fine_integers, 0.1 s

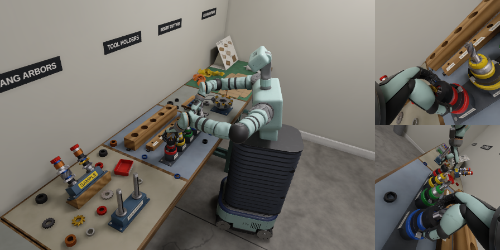R 472 79 130, 0 -1 -100, 50 87 -1, 54, tips 12 6 105, 20 72 105, 6 73 105. L 549 370 129, -1 0 -100, -99 15 1, 54, tips 13 -6 104, 20 -73 105, 5 -72 106. Base. Camera 254 1501 1002, 15 -82 -55, -97 -22 6
47217,7919,12961,8038,30336,-154,5403,1207,615,10461,2021,7243,10550,564,7312,10542,54932,36997,12905,20373,-23793,-168,5375,1295,-617,10447,2024,-7266,10546,530,-7239,10553,0,0,0

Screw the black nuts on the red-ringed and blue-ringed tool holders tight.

47278,7962,13025,1421,31420,-9,5411,1215,606,10461,2017,7303,10547,533,7227,10506,55021,36998,12911,25189,-18759,-87,5387,1277,-541,10445,2042,-7258,10545,529,-7262,10556,-7,-15,-3
